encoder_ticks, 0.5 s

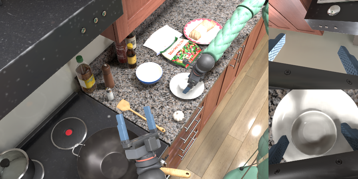R joints -33 122 39 138 -92 64 76, 589 -279 42, 36 -2 -93, -7 -100 0, 109. L joints 61 32 0 116 -95 40 -40, 684 285 549, 43 -69 58, 43 72 54, 110. Torso joints 508. Camera 504 674 1212, 25 -57 -79, -95 -30 -8
1674,3441,2489,3614,996,2781,2917,109,2740,2407,2047,3363,970,2501,1590,110,508

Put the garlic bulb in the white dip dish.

1679,3514,2581,3612,1096,2764,2848,109,2740,2406,2047,3363,970,2500,1590,110,509
